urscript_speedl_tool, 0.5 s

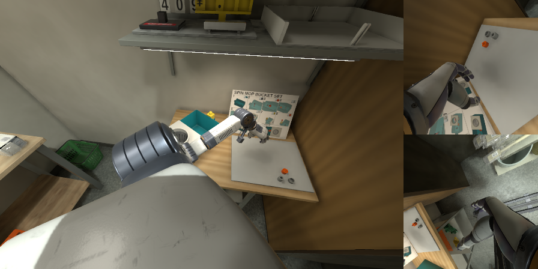R 378 538 -248, -11 40 91, 39 86 -33, 96, tips 15 -12 123, 21 106 124, 4 106 125, -13 107 122, -28 104 102. L 311 600 489, 15 91 38, -92 -1 38, 50, tips 15 -14 125, 24 -79 125, 6 -79 126, -10 -40 66, -21 -39 60. Base. Head 62 49. Camera 752, 0 76 65, 100 0 0

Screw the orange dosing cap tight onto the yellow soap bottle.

speedl(in_tool([0.000, 0.000, 0.000, 0.00, 0.00, 0.00]), a=5) # right
rq_move(0) # right
set_thumb([0.000, 0.000, 0.000]) # right
set_index([0.000, 0.000, 0.000]) # right
set_middle([0.000, 0.000, 0.000]) # right
set_ring([0.000, 0.000, 0.000]) # right
set_little([0.000, 0.000, 0.000]) # right
speedl(in_tool([0.094, -0.222, 0.029, -0.09, 0.02, -0.23]), a=5) # left
rq_move(122) # left
set_thumb([0.000, 0.000, 0.000]) # left
set_index([0.000, 0.000, 0.000]) # left
set_middle([0.000, 0.000, 0.000]) # left
set_ring([0.000, 0.000, 0.000]) # left
set_little([0.000, 0.000, 0.000]) # left
set_base([0.000, 0.000, 0.000])
set_head([0.00, 0.00])
